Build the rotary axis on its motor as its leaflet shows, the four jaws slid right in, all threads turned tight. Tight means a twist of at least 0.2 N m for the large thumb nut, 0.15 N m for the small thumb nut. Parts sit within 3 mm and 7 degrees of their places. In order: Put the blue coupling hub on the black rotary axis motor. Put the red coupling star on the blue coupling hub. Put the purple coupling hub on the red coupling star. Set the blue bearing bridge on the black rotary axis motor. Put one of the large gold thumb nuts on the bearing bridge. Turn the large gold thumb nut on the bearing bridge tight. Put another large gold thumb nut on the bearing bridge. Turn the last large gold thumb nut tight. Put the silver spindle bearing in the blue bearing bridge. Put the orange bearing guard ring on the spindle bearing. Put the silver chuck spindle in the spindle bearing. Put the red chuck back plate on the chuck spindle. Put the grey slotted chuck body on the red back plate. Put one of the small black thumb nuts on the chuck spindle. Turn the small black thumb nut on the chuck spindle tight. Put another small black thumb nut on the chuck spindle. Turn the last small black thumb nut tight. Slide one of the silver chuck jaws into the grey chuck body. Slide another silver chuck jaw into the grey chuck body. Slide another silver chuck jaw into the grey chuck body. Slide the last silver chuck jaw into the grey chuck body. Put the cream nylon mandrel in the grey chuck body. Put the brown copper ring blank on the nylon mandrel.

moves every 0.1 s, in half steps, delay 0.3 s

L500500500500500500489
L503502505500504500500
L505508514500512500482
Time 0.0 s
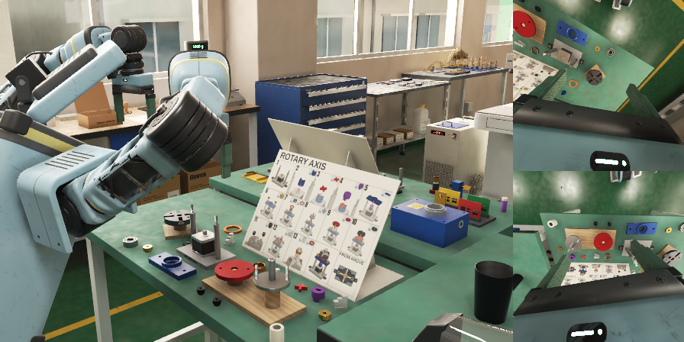C516 R472577525500600501419499558110e474539450 L418565600500600500418500557110e348534622

L512536532500518500500
L518572555500524500484
L521598566500524500500
L521608566500522500486e501558535
L520610562500522500500e500556531
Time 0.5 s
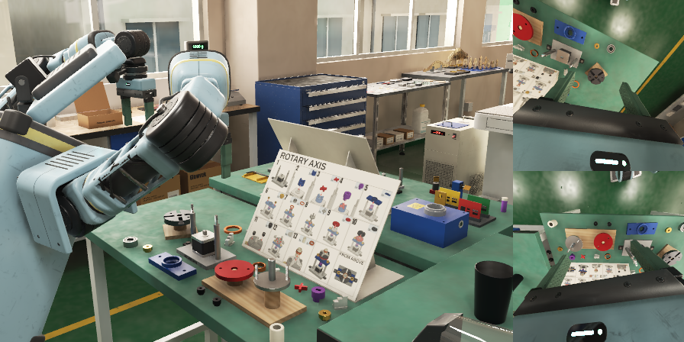C516 R472577525500600501419499558110e474539450 L421573607500600500426500567069e349540626

L517608557501522498491
L516598548501518498500
L511582536500516500500
L507558521502510501500
L504532509
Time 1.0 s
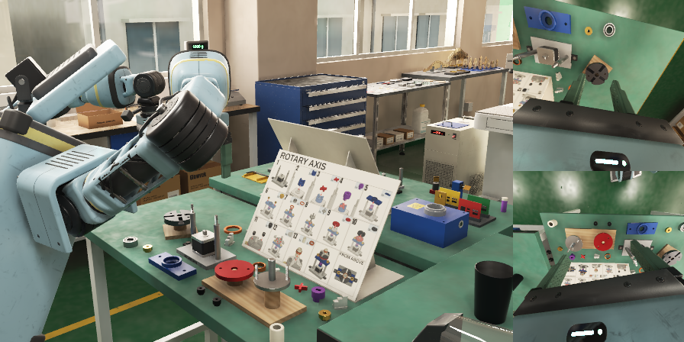C516 R472577525500600501419499558110e474539450 L426601623500600500440500580046e350556634

L501514502
hold
hold
hold
B501499499
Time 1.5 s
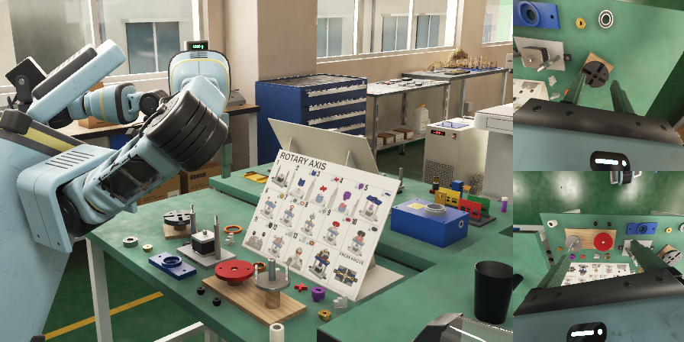C516 R472577525500600501419499558110e474539450 L427610626500600501444499583046e351561636

B509496492
B522491479
B536485466
B546479456
B552476451
B552476450
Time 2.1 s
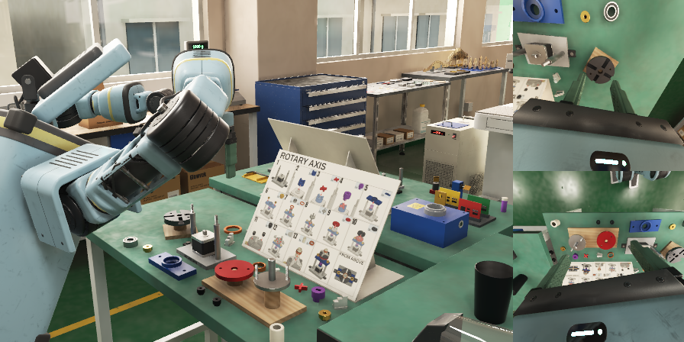C516 R480577523500600501422500563110e478539448 L440609626501600501448500586046e365561640

B548478454
B539482462
B527488474
B512495487
hold
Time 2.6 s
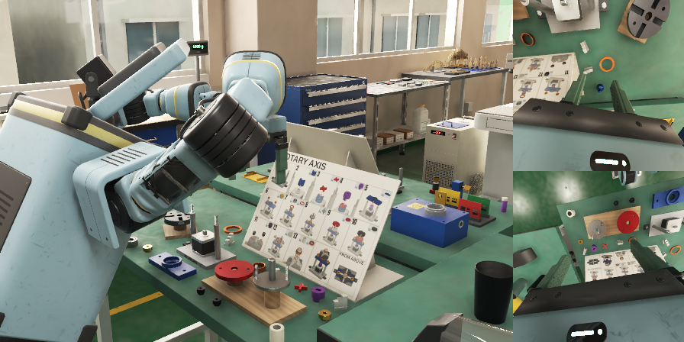C516 R505578516500600501433499574110e489539442 L482610624500600501463499593046e405561649

hold
L498498499
hold
hold
hold
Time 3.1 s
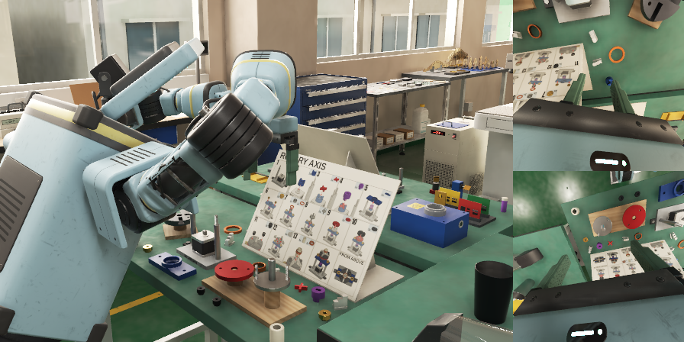C516 R508577513500600501436499577110e492539439 L489610622500600501466499594046e418561650

hold
L505494520500490500500
L512496545500478500500
L520516578500470500500
L527544599500468500500
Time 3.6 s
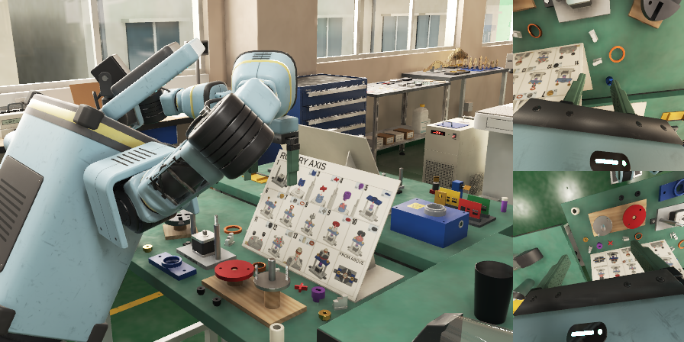C516 R508577513500600501436499577110e492539440 L490609623500600501464499593046e418561650

L532570600501468498500
L535590584501472498500e518548497
L532608548501480498500e524552490
L529616514501488498500
L523604492501494498500
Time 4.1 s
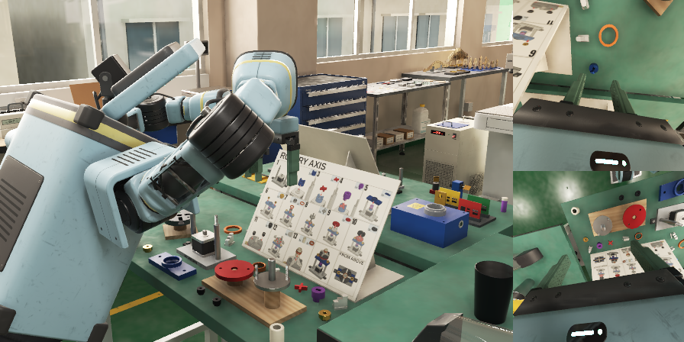C516 R508578513500600501436499577110e492539440 L497623646500600500439500579046e420570651

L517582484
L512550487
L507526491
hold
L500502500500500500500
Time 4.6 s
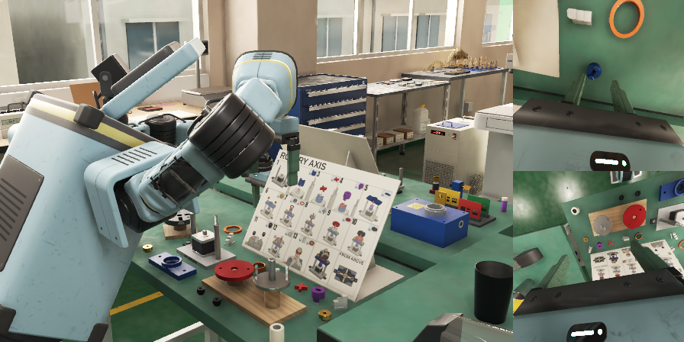C516 R509578513500600501436499577110e492539439 L502646647500600500435500576046e425581648

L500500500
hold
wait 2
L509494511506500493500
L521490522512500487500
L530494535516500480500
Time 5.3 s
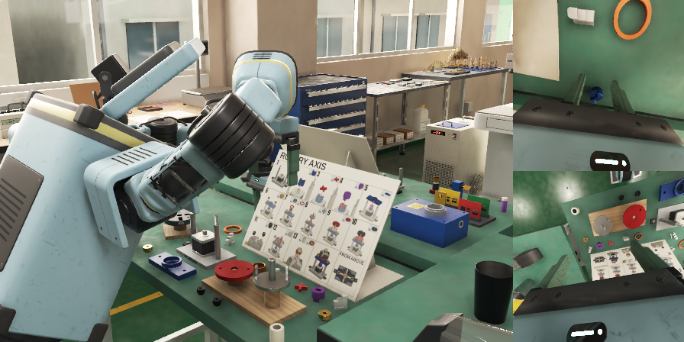C516 R509577513500600501436499577110e492539439 L503648646501600500435500576046e426583647

L533502538518500480500e497492503
L525506530513500485500
L515506514506500493500
hold
L500502500501500498500
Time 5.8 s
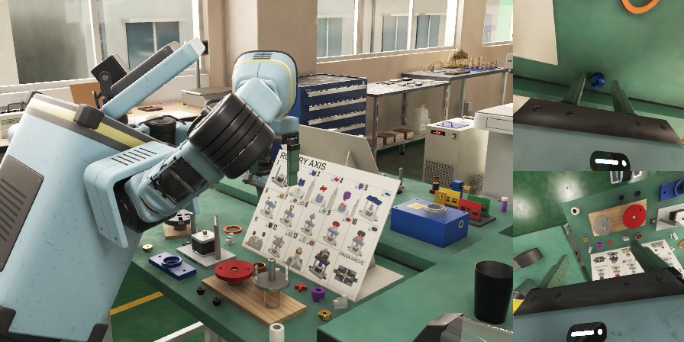C516 R508578513500600501436499577110e492539440 L509647653514598512435500576046e425582648

hold
L500500500
hold
hold
hold
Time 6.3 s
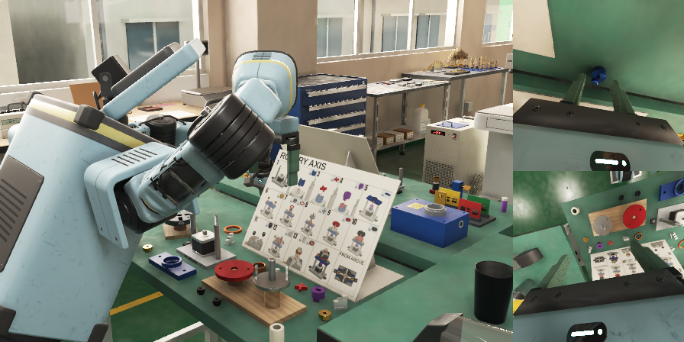C516 R509577513500600501436499577110e492539440 L510648654517598514435500576046e425582648

L501512502
L505524505
L507532506
L507532504
L503526503
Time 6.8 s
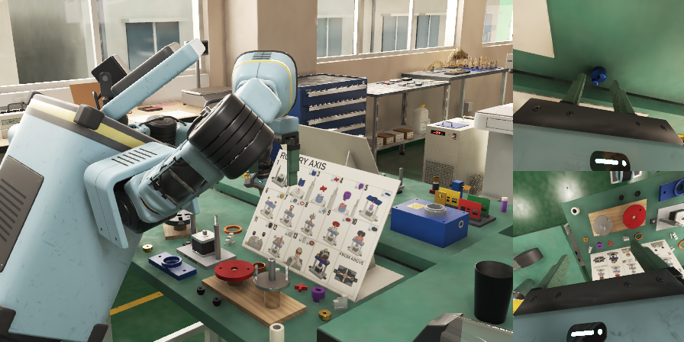C516 R508577513500600501436499577110e492539440 L510649655517598514435500576046e425583648

L502520501
L501512502
hold
L501502502
L500502500500500500460
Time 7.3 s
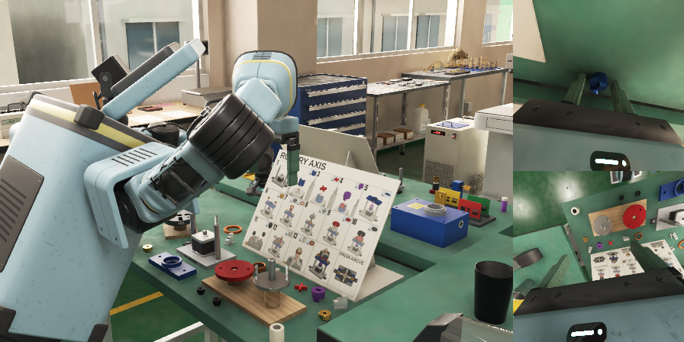C516 R508577513500600501436499577110e492539440 L511656656516598514435500576046e427588646

L500502500500500500460
L500502500500500500460
L502502499500500500469
hold
hold
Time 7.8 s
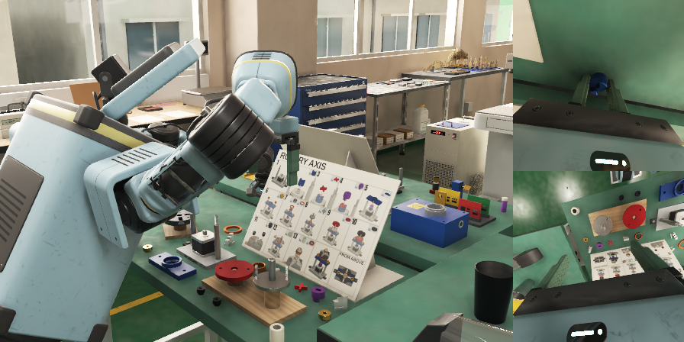C516 R508577513500600501436499577110e492539440 L511657656516598514435500576030e427588646

hold
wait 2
L490480499499504502500
L474458497499512504500
L439440496499528510500e451450549
L406436486498544516500e429444561
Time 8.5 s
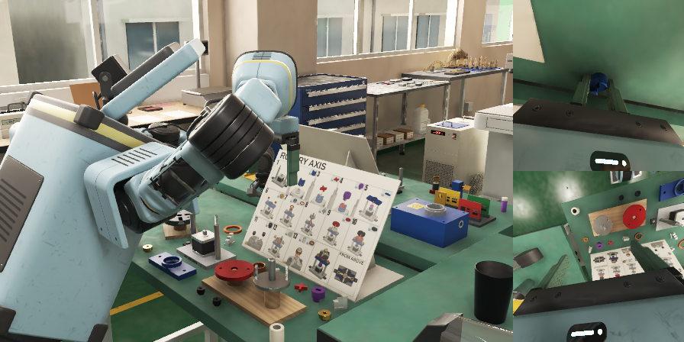C516 R509578513500600501436499577110e492539440 L511655656516598514435500576030e426587646

L399436462495550517500e431450554
L410444429493550517500e444462536
L436454401493550517500e478466511
L461468385492546514500e511478491
L488486393492538512500e531492478
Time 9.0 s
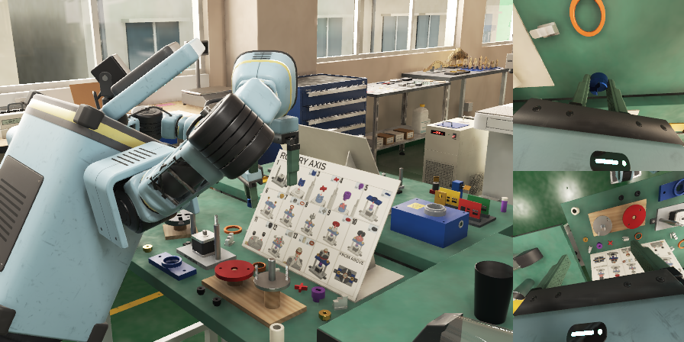C516 R508577513500600501436499577110e492539440 L490639648509599507468496595030e411575659

L501504415493530509500e536502475
L504510449496518505500e528506481
L502512478
hold
hold
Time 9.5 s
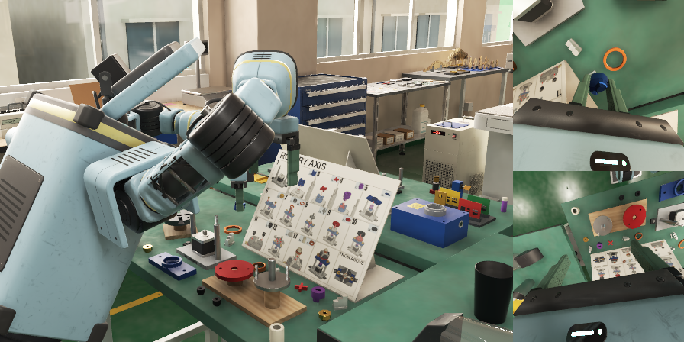C516 R509577513500600501436499577110e492539439 L486636625501600501498499600030e415572656

L502500499
hold
L500500500
R500494500e498490499 L500492500e497510503
R498480499e494476498 L500478500e497516503
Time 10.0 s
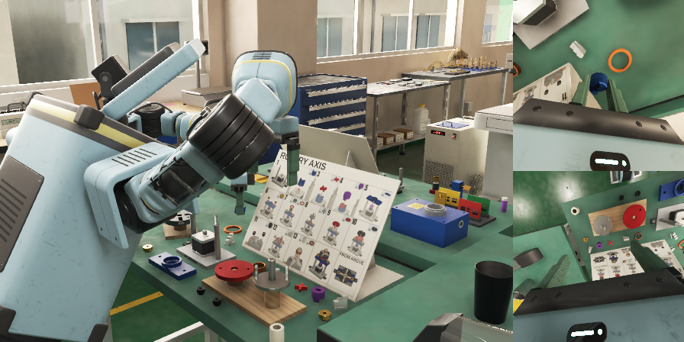C516 R509577513500600501436499577110e492539440 L486637623500600501499499600030e416573655

R498466499e490462497 L502466501e496508501
R500456500501500498500e488454499 L500456500501500498500e496498499
R500450500e488450499 L500446500e497490497
R498450499e488450499 L500448500e498484493
R498458499e490452497 L502458501e498480491
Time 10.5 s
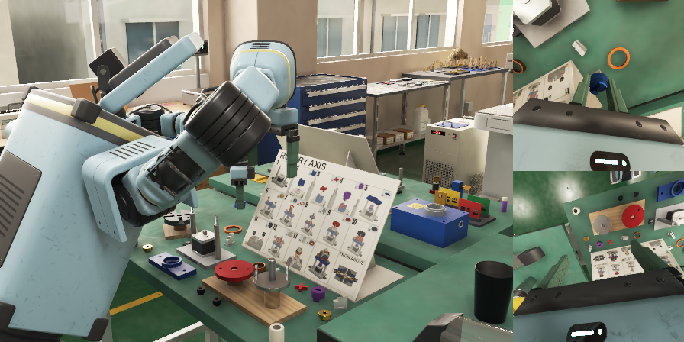C516 R508571513501600501436500577110e490532439 L486630623501600501499499600030e416575655

R500462500502500501500e492454498 L502460501e498478491
R500460500e492452498 L500456500502500499500e496474491
R499456498e490448497 L500454500e497470489
R499454498e490446499 L500454500e495468486
R500456500501500498500e490446499 L500456500e495468486
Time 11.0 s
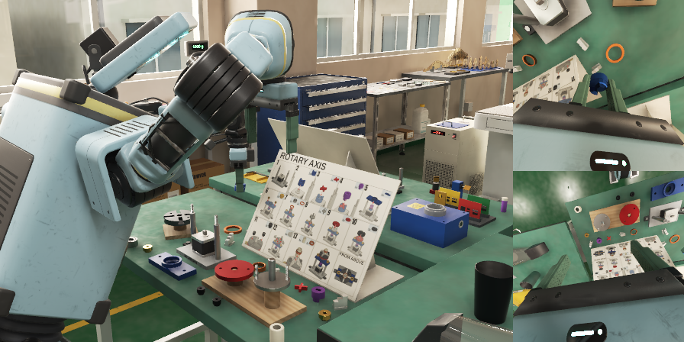C516 R508560513501600502436499577110e488521439 L486619624501600501499499600030e415570654

R500462500e490448499 L500462500e494468486
R498462499e490448499 L500462500e494468484
R498460499e490446499 L501458498e493470481
R500460500e490444499 L501460498e494470478
R500462500e489444501 L500464500e490470475
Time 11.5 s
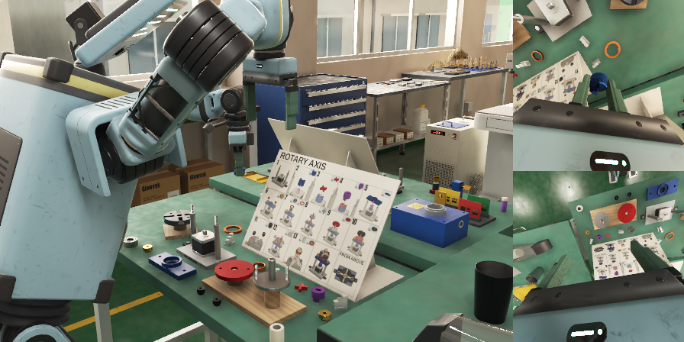C516 R508547512502600502436499577110e484504439 L486606624502600502499498600030e414560649

R501466502e489444503 L500470500e490474470
R503476503499500502500e490444506 L500478500e491478464
R503488503e495456509 L500494500498500501500e493494467
R505500504498500501500e502480509 L500506500498500501500e498510479
R503506503 L499512498e502516494
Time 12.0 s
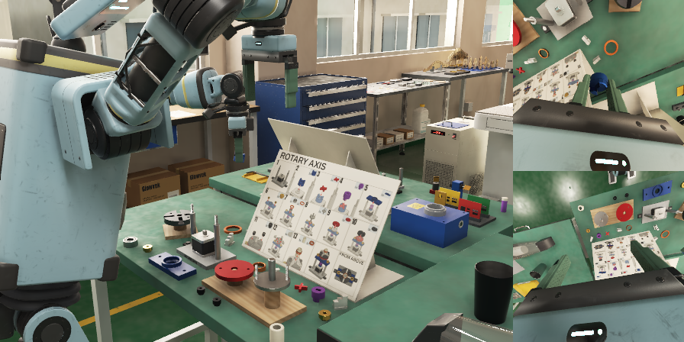C516 R508537512501600502436499577110e481489440 L486596623501600502499498600030e412553642

hold
hold
L500494500500500500500
hold
B498498503
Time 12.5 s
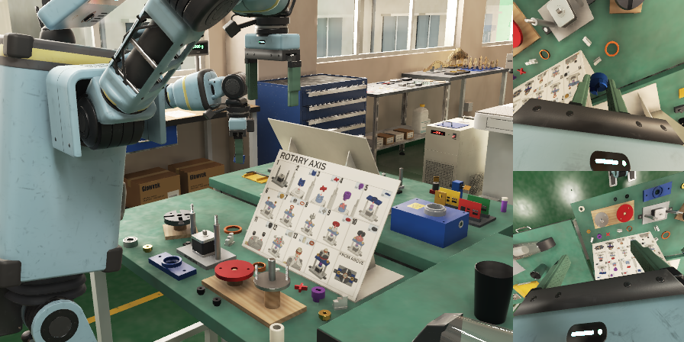C516 R509538513500600500436500577110e482487441 L486598623500600500499500600030e411555639

B496497505
hold
L499494498
hold
hold
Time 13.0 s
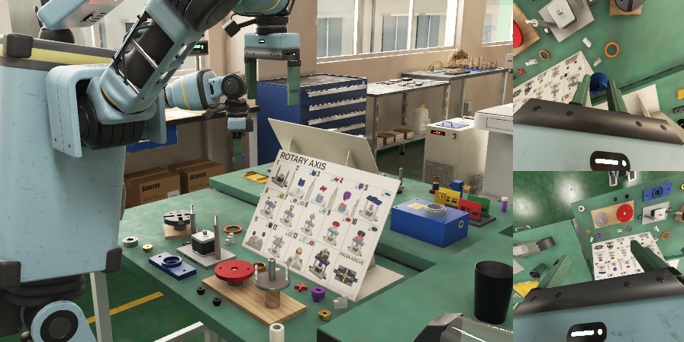C516 R508538513500600501435500576110e482487441 L485598623500600500498500600030e410554638

hold
hold
R499500498 L488504484499510496500
L476514466496520491500
R499500502 L461540448495526488500
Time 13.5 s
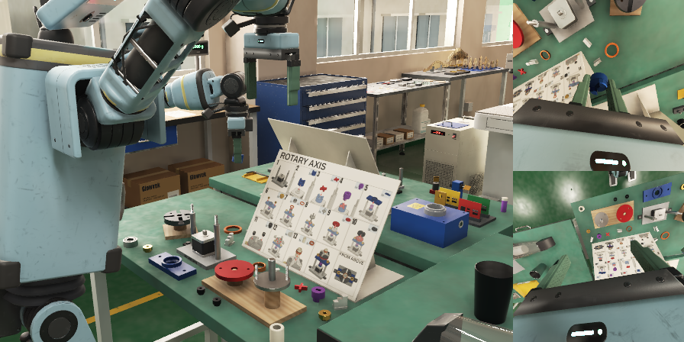C516 R509538513500600501435500576110e482487441 L485598623500600500498500600030e410554638

L446562431495528488500
L441580421497526489500
L443584422497524489500
L448586425497524489500
L452586433497524487500e463550500
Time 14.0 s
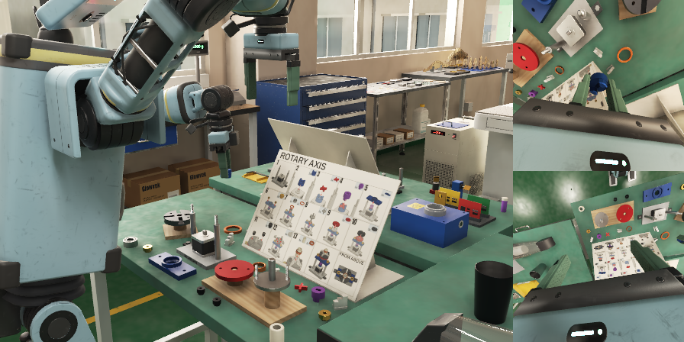C516 R508538513500600501435500576110e482487441 L475608610509600497518501598030e402563642

L463578446499522489500
L474564460498518491500
L488540476
L497522489
L501508496
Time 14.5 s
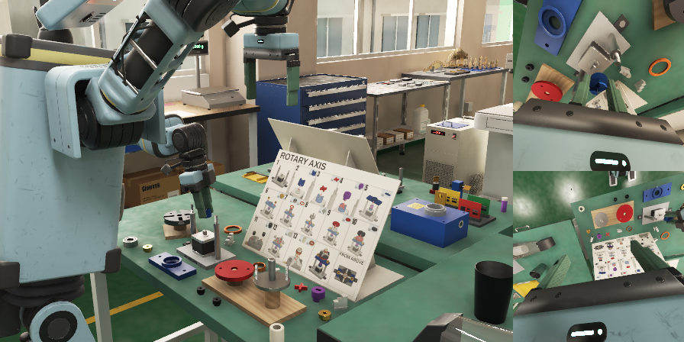C516 R508538513500600501435500576110e482487440 L463632592519598492540500592030e391579642

L500502500
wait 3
L502502501
L502506501
L502510501
L502512501502500501500
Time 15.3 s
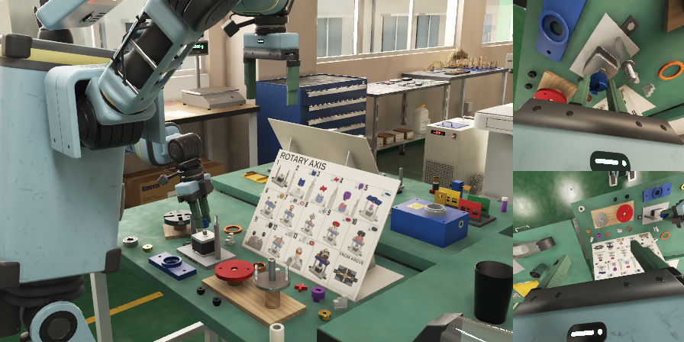C516 R508538513500600501435500576110e482487440 L462635591519598492541500591030e390581641

L502512501
L502510501
L501510498
L499510498
L498512499
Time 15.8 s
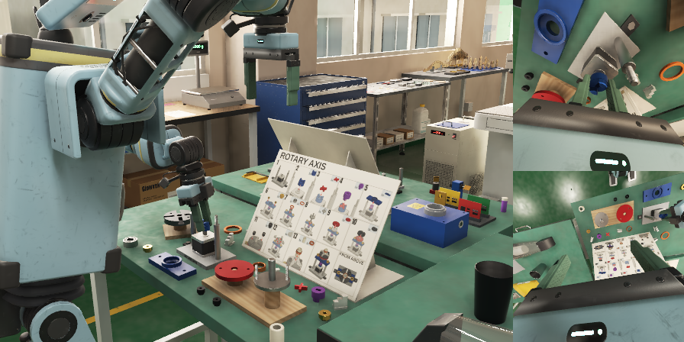C516 R508538513500600501435500576110e482487440 L463638591519598493541499591030e391582641

L500512500
L500510500
L500510500
L500508500
hold
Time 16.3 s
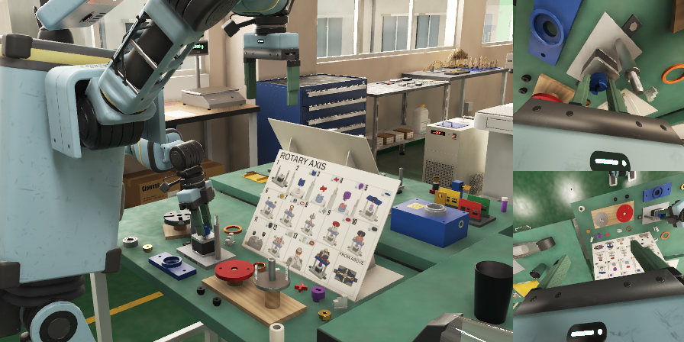C516 R508538513500600501435500576110e482487440 L463641591519598493541499591030e390584640

hold
hold
R502500499
R504500495500502500500
R507500490502506501500
R511502484504508501500
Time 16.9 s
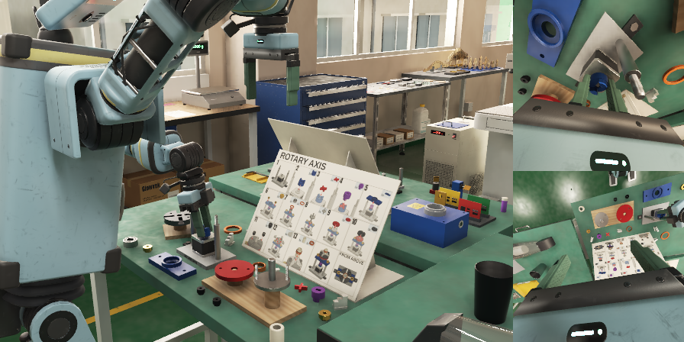C516 R508538513500600501435500576110e482487441 L463641591519598492541499591030e390584640

R514504479504510499500e494512478
R516504473504512499500e490514475
R517506469506514502500e490518470
R517512467506516502500
R518512466506516502500
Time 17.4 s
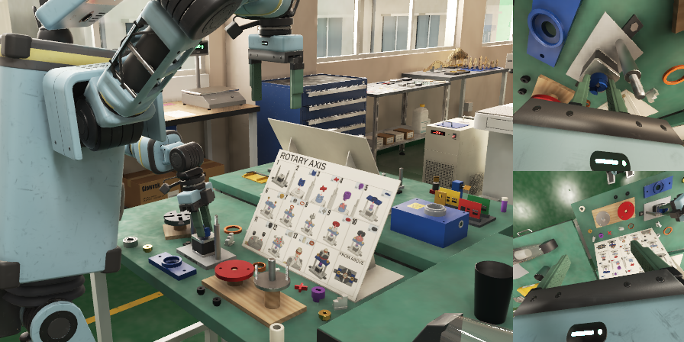C516 R511538508501600504441497581110e481490435 L463641591519598493541499591030e390583640

R518518464507518504500e495538465
R518522464509518505500e494542463
R518528466509518505500
R517532469509518507500
R516538473509516507500e504554472
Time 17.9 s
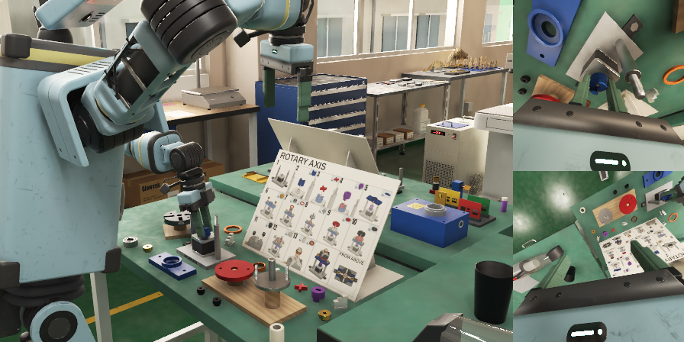C516 R516543499498599511455490589110e480499426 L463641591519598492541499591030e390584640

R512540478508514508500e507560475
R510544486508512508500e512562480
R507548496507512510500e516562488
R505548505506510510500e519562493
R505550514506506510500e525562501
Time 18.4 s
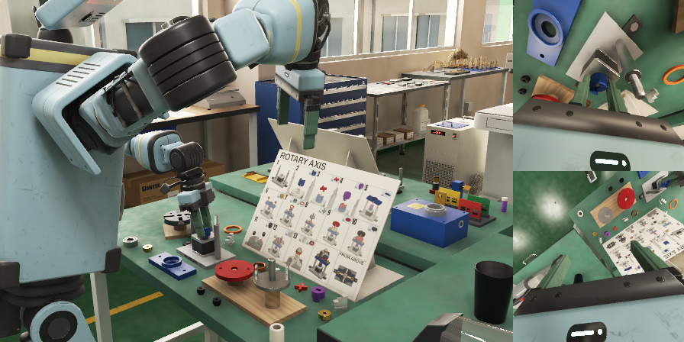C516 R519554492493598520469479593110e481515419 L463641591519598492541499591030e390584640

R502548521504504507500e526560505
R500546529502502507500e531554515
R496544536502498509500e535550522
R496538543500496506500e537544525
R495534546499496504500e538536533
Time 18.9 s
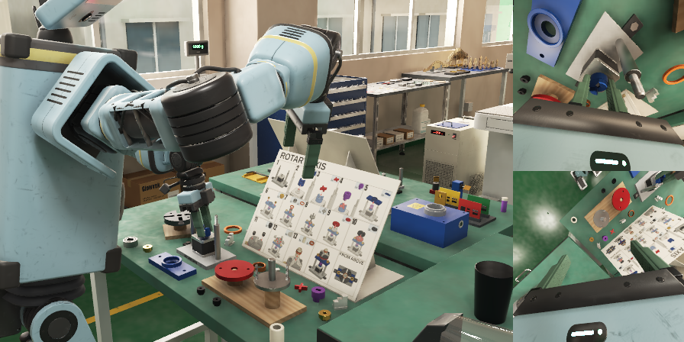C516 R520567497486596525476473593110e487531419 L463641591519598493541499591030e390584640

R493532548496494501500e538534533
R493526548494492498500e539526540
R493520548494492498500e536514541
R496514545493492496500e534502543
R495514542491492493500e531498540
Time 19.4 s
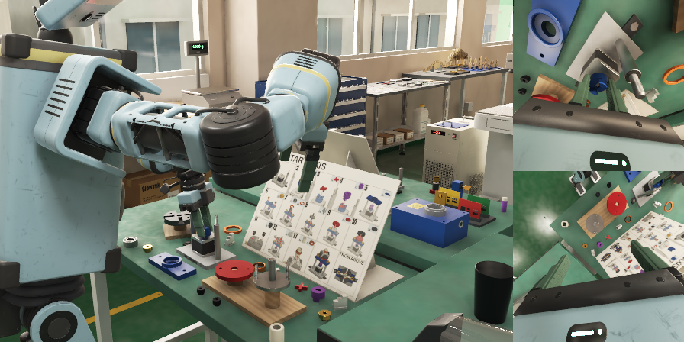C516 R518576509482596521472474592110e498540428 L463641591519598492541499591030e390584640

R495512540491492493500e529496539
R496508536491494493500e525494536
R498504531492494492500e521488535
R499502527491494489500e519484534
R500502523491494489500e517484530
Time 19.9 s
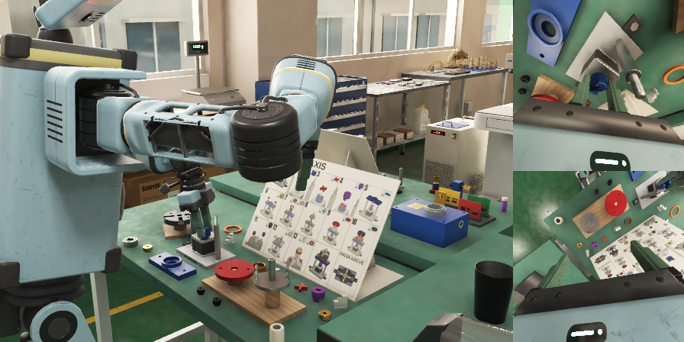C516 R517579520486598512464483592110e506540439 L463641591519598492541499591030e390584640

R501500519492496492500e513482527
R502498515494496492500e510482524
R503498511494498492500e507484519
R502500509494498492500e506486516
R502498507495498495500e505488512
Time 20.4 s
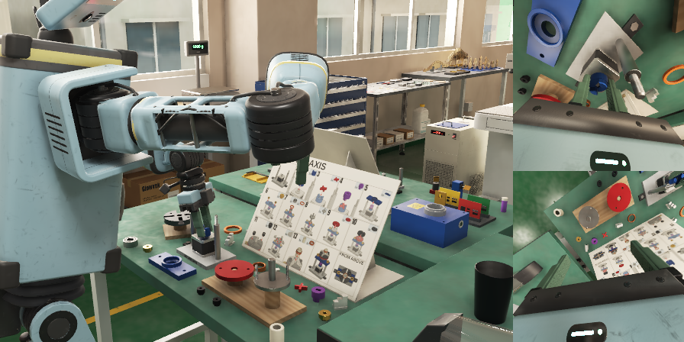C516 R517579526495600504459494591110e510535447 L463641591519598493541499591030e390584640

R501500504497498497500
R501500502
R501498502501500498500
hold
R500500500
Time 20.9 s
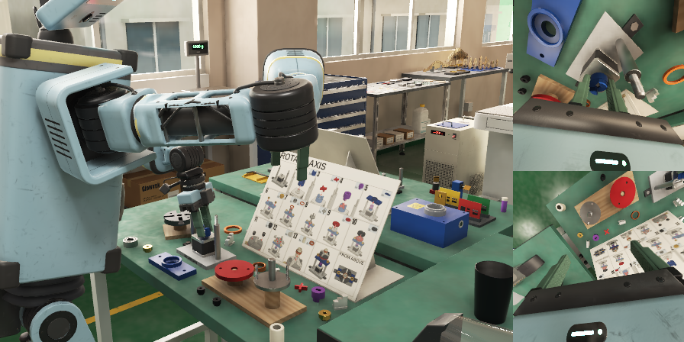C516 R518579527499600500458500591110e511533450 L463641591519598492541499591030e390584640

hold
L498506501499500502510
L498510501
L498508501
L497484503
L492454506
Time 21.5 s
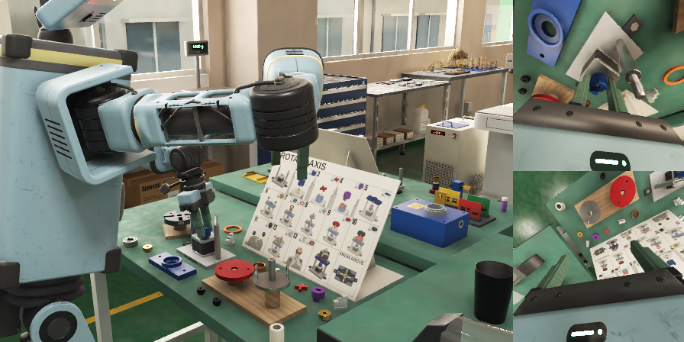C516 R518578527500600501458499591110e511533450 L463641591519598492541500591038e390584640

L485416508
L476396510
L461398520503500505500e488446534
L443416532504500509500
L422460549505500512500
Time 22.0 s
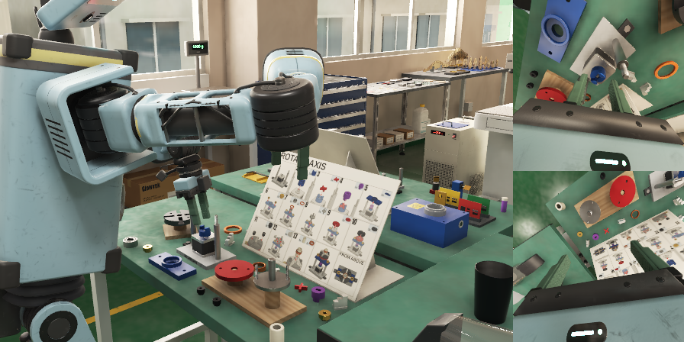C516 R518578528500600501458499591110e511533450 L460629592519598492540499591040e389580643

L404508561505500514500
L399540563505500514500
L404554561505500512500
L410564556505500512500
L419568552505500512500
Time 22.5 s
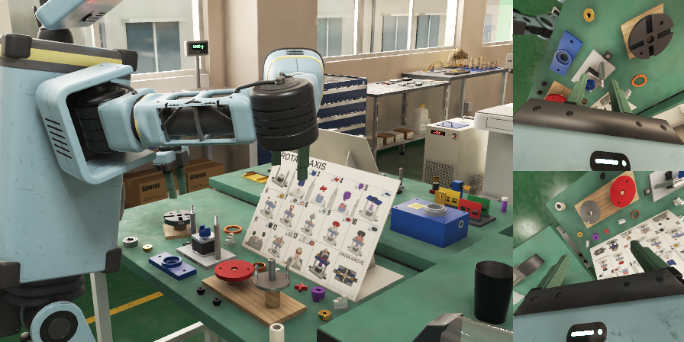C516 R518578528500600501458499591110e511533450 L439619605510599497540499591040e373571654

L434564542503500511500
L454556531502500509500
L475538516
L490522506
hold
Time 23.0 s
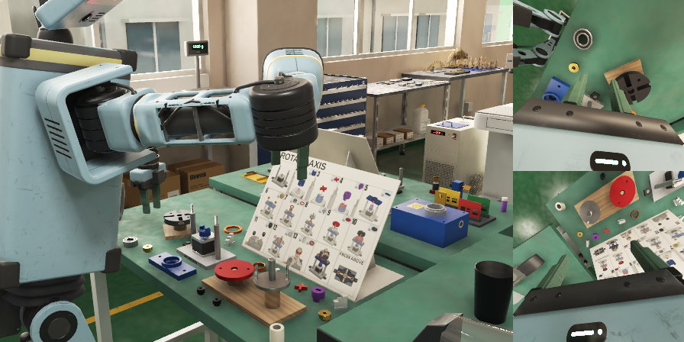C516 R518578528500600501458499591110e511533450 L420634617501600500541500591040e355573656

L500504500
hold
L500500500
R500502500500500500490
R501512504
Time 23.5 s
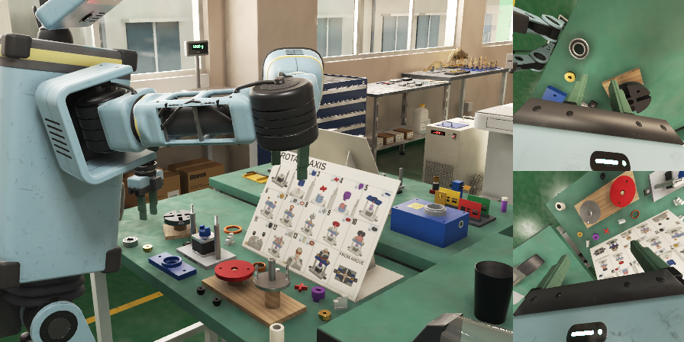C516 R518578527500600501458499591110e511533450 L418639619500600500541500591040e351574655

R506528510500498500483
R510562517499496502500
R514594523499496502490
R516610525
R514612525502498499491e510530525
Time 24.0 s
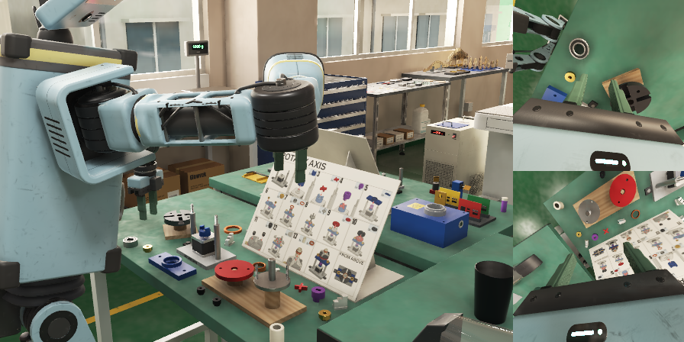C516 R519585530499600500457499590086e512535452 L418638619500600500541500591040e351574655

R513614522502498499500e510530530
R513614522500498500491 Le503494503
R513616522500498500500
R514614523502498499489
R513616520502498499500
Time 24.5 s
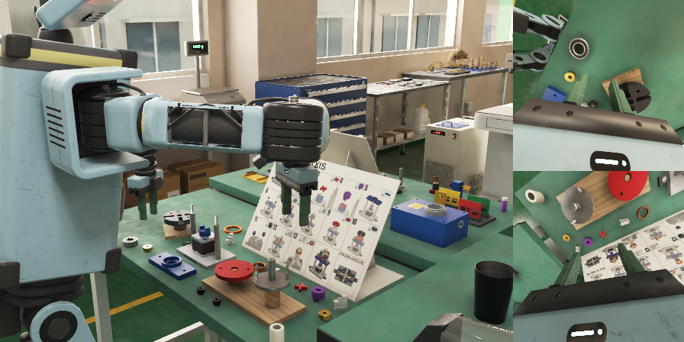C516 R522613535499600500455500589060e515542458 L418639619499600500541500591040e352574655

R513610520502496501495
R510594517
R507574512e499530533
R504546507501500498500
R501522502
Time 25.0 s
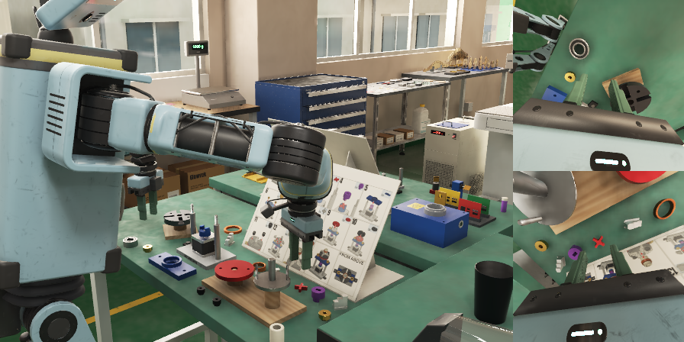C516 R526643541498600500452499588042e516554469 L418638619500600500541500591040e352573656

R500508500
hold
hold
hold
hold
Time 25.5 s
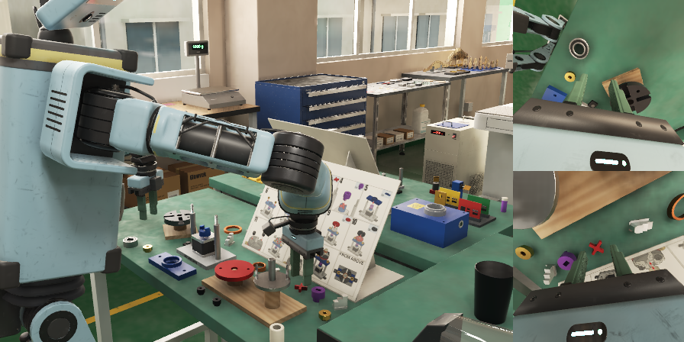C516 R526652542499600500452499588042e516559475 L418638619500600500541500591040e352573656

R501506496500498500500
R500514494500496500500
R500524494
R499526498
R500520500
R500510500
hold
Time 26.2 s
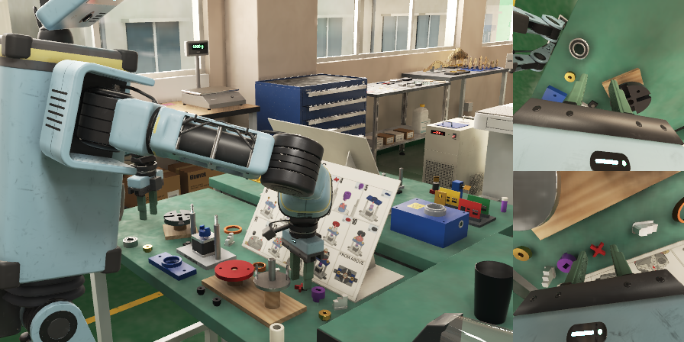C516 R526655541499600500450499587042e515561475 L418638619500600500541500591040e352573656

hold
R500500500500500500460
R500500500500500500460
R500500500500500500465
hold
